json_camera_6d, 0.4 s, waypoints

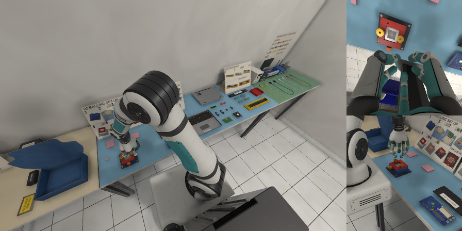R -275 234 776, -1 64 77, 98 15 -11, 38, tips 0 -28 147, 26 -7 146, 16 21 146, -16 22 146, -25 -8 147. Base. Camera 916, 0 -64 -77
{"arm": {"position": [-0.275, 0.234, 0.776], "rotation": [0.189, -0.754, 0.629, 0.982, 0.154, -0.110], "gripper": 0.038, "thumb": [0.000, -0.028, 0.147], "index": [0.026, -0.007, 0.146], "middle": [0.016, 0.021, 0.146], "ring": [-0.016, 0.022, 0.146], "little": [-0.025, -0.008, 0.147]}, "base": [0.000, 0.000, 0.000]}

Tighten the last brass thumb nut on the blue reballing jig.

{"arm": {"position": [-0.241, 0.234, 0.747], "rotation": [0.189, -0.755, 0.628, 0.982, 0.148, -0.118], "gripper": 0.039, "thumb": [0.000, -0.028, 0.147], "index": [0.027, -0.008, 0.146], "middle": [0.016, 0.022, 0.146], "ring": [-0.016, 0.022, 0.146], "little": [-0.026, -0.008, 0.147]}, "base": [0.000, 0.000, -0.001]}
